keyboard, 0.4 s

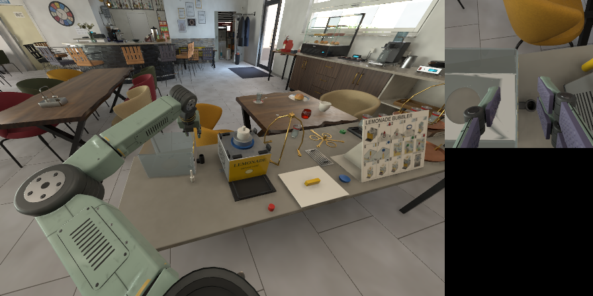R -142 386 602, -6 86 51, 99 0 11, 44. Base. Camera 579, 0 62 78, 100 0 0

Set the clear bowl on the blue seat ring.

> a3 f45 s1
